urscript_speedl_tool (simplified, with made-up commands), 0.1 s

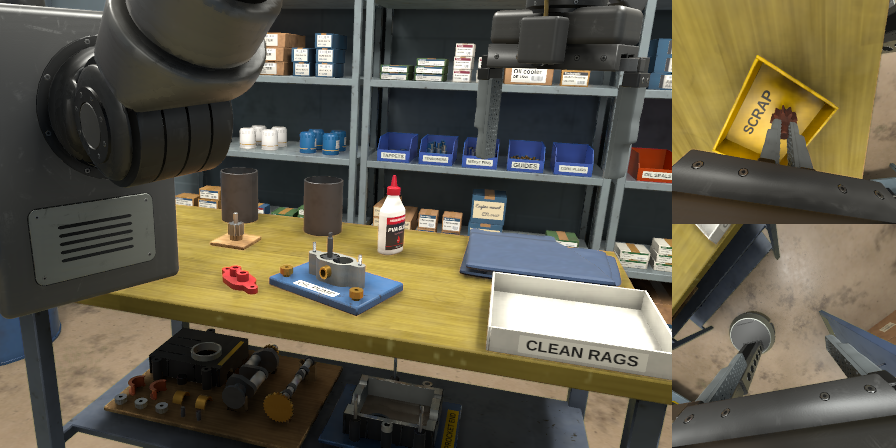R 190 75 502, 0 100 0, 71 0 -71, 110. L -453 393 1199, 0 100 0, -62 0 -79, 10. Camera 1422, 1 28 96, 100 -3 0

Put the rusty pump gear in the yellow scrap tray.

right: speedl(in_tool([0.000, 0.000, 0.000, 0.00, 0.00, 0.00]), a=5)
right: rq_move(0)
left: speedl(in_tool([0.000, 0.000, 0.000, 0.00, 0.00, 0.00]), a=5)
left: rq_move(196)
